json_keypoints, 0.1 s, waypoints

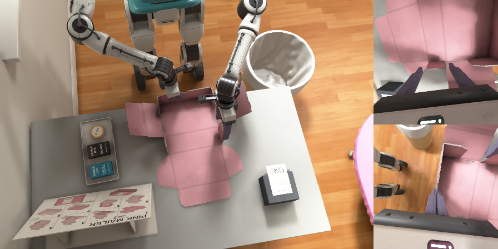R 487 -23 811, 1 21 -98, 100 1 1, 2. L 668 121 842, 22 0 -97, -97 -2 -22, 88. Base. Camera 1061 -126 2083, -33 8 -94, 19 98 2
{"right": {"points": [486.3, -48.6, 928.2, 475.9, -23.0, 810.9, 498.4, -22.7, 811.1]}, "left": {"points": [641.5, 120.5, 958.9, 615.6, 120.1, 829.9, 720.8, 121.8, 853.9]}, "base": [0.0, 0.0, 0.000]}

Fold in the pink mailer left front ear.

{"right": {"points": [482.8, -48.3, 925.5, 473.0, -22.9, 808.2, 493.0, -22.7, 808.3]}, "left": {"points": [634.7, 119.2, 920.9, 609.2, 119.2, 791.8, 714.3, 120.3, 816.1]}, "base": [0.2, 0.1, 0.000]}
